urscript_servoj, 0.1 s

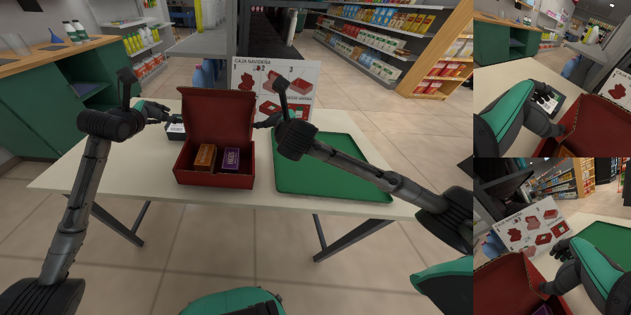R joints 50 54 -48 131 5 -88 139, 562 -189 993, 76 36 -54, 45 -89 3, 61, tips 16 6 125, 21 82 125, 4 82 125, -13 82 121, -28 85 109. L joints 36 17 -17 112 14 -67 81, 636 105 992, 49 -68 -55, -82 -57 -3, 62, tips 16 -6 125, 21 -82 125, 4 -82 125, -12 -83 122, -27 -85 109. Torso joints 215. Base. Camera 155 -15 1266, 68 -14 -71, -18 -98 3
servoj([0.8753, 0.9394, -0.8403, 2.2908, 0.0860, -1.5325, 2.4198]) # right
rq_move(92) # right
set_thumb([0.016, 0.006, 0.125]) # right
set_index([0.021, 0.082, 0.125]) # right
set_middle([0.004, 0.082, 0.125]) # right
set_ring([-0.013, 0.082, 0.121]) # right
set_little([-0.028, 0.085, 0.109]) # right
servoj([0.6279, 0.2987, -0.2948, 1.9472, 0.2454, -1.1651, 1.4058]) # left
rq_move(91) # left
set_thumb([0.016, -0.006, 0.125]) # left
set_index([0.021, -0.082, 0.125]) # left
set_middle([0.004, -0.082, 0.125]) # left
set_ring([-0.012, -0.083, 0.122]) # left
set_little([-0.027, -0.085, 0.109]) # left
set_torso([0.215])
set_base([0.000, 0.000, 0.0000])

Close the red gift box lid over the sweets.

servoj([0.8568, 1.0321, -0.8018, 2.2836, 0.1875, -1.3076, 2.3453]) # right
rq_move(66) # right
set_thumb([0.017, 0.000, 0.124]) # right
set_index([0.021, 0.085, 0.125]) # right
set_middle([0.004, 0.085, 0.125]) # right
set_ring([-0.013, 0.086, 0.121]) # right
set_little([-0.028, 0.088, 0.109]) # right
servoj([0.6714, 0.3635, -0.2885, 1.8811, 0.4827, -1.0909, 1.2533]) # left
rq_move(64) # left
set_thumb([0.017, 0.001, 0.124]) # left
set_index([0.021, -0.085, 0.125]) # left
set_middle([0.004, -0.085, 0.125]) # left
set_ring([-0.012, -0.087, 0.122]) # left
set_little([-0.027, -0.088, 0.109]) # left
set_base([0.000, 0.000, 0.0001])
